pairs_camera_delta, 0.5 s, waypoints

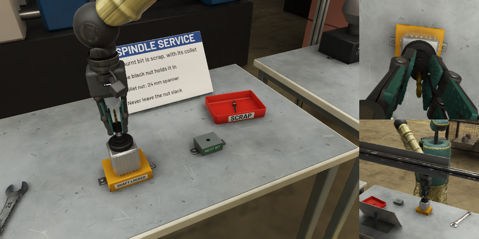R -152 7 679, 4 82 58, -97 16 -16, 21. Base. Camera 568, -5 -81 -58

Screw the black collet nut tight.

position x=+0 y=+0 z=+0 rotation rx=+0.1 ry=+1.8 rz=+1.3 grip=+22 | base forward=+0 left=+0 turn_left=+0.0
